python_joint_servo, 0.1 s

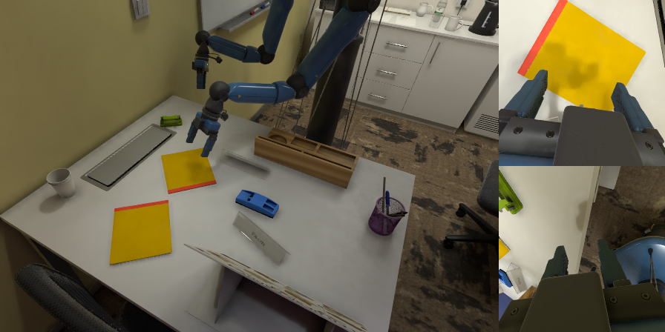R joints 25 5 106 28 -103 22, 490 -296 392, 30 37 -88, -55 -69 -48, 45. L joints -9 30 73 -8 -74 17, 714 143 410, 49 6 -87, 13 -99 0, 94. Torso joints 635. Base. Camera 1038 981 1144, -41 -61 -68, -85 53 3
right.servo_j([0.443, 0.094, 1.850, 0.495, -1.793, 0.381])
right.gripper.move(0.045)
left.servo_j([-0.163, 0.522, 1.276, -0.146, -1.298, 0.294])
left.gripper.move(0.094)
torso.move(0.635)
base.move(0.000, 0.000, 0.000)

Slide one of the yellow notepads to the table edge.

right.servo_j([0.488, 0.071, 1.847, 0.613, -1.834, 0.685])
